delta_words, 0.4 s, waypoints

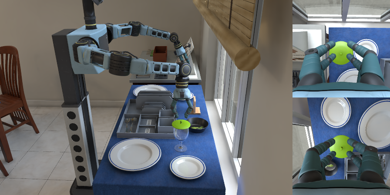R 148 616 1116, -2 97 -24, -99 0 10, 28, tips 19 -22 131, 19 22 131, -19 22 131, -19 -22 131. L 285 613 1935, 43 90 -4, -10 0 -100, 27, tips 19 22 131, 19 -22 131, -19 -22 131, -19 22 131. Base. Camera 1591, -2 42 91, 100 4 0

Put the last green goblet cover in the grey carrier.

R down 40 open 1t500500499i500500500m500500500r500500500 L left 1 down 40 near 1 open 1t500500500i500500500m500500500r500500500
